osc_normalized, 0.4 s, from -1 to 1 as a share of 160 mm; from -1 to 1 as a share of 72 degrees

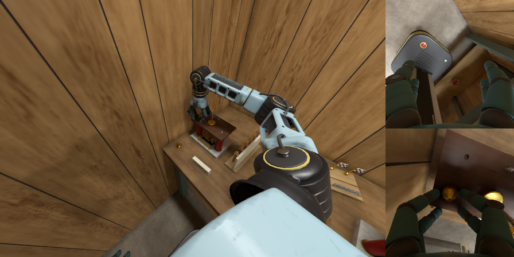R 481 -430 932, 0 0 -100, -95 -33 0, 31, tips 19 -24 131, 19 23 131, -19 22 130, -19 -22 131. L 239 171 709, 11 -37 -92, 67 -65 34, 112, tips 19 66 131, 19 -66 131, -19 -66 131, -19 66 131. Base. Head -42 45. Camera 112 -56 1374, 53 -47 -71, -67 -74 0

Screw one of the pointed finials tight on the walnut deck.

[-0.008, -0.006, 0.001, 0.000, 0.000, 0.034, 0.45, 0.000, 0.000, 0.000, 0.000, 0.000, 0.000, 0.000, 0.000, 0.000, 0.000, 0.000, 0.000, 0.000, 0.000, 0.000, 0.000, 0.000, 0.000, -1.00, 0.000, 0.000, 0.000, 0.000, 0.000, 0.000, 0.000, 0.000, 0.000, 0.000, 0.000, 0.000, 0.000, 0.000, 0.000, 0.000, 0.000]
